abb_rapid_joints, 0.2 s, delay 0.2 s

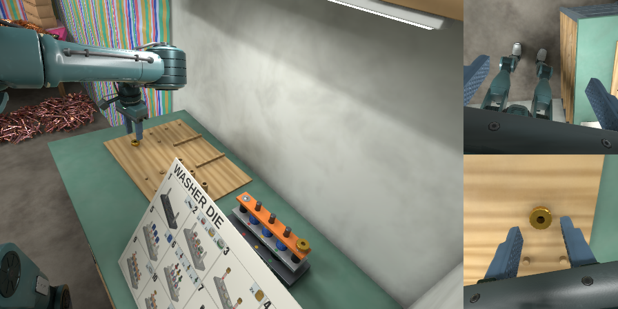R joints 57 71 -83 89 -101 66 77, 415 -441 61, 0 0 -100, 84 54 0, 44. L joints 116 8 -92 75 114 -98 68, 457 -15 438, 0 0 -100, 0 -100 0, 110. Torso joints 486. Base. Camera -429 -430 637, 72 -33 -62, -33 -94 12
T_ROB_R: MoveAbsJ [57.3,70.7,-83.5,89.0,-101.1,65.5,77.3], vmax, fine, tool0;
T_ROB_R: g_MoveTo 43.9;
T_ROB_L: MoveAbsJ [115.9,8.0,-92.0,74.6,114.5,-98.2,68.0], vmax, fine, tool0;
T_ROB_L: g_MoveTo 110.0;
Set_torso [485.5];
Set_base [0.0,0.0,0.0];

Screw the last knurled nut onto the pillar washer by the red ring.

T_ROB_R: MoveAbsJ [54.1,67.8,-84.4,84.7,-102.0,61.3,76.6], vmax, fine, tool0;
Set_base [-0.2,-0.1,0.0];
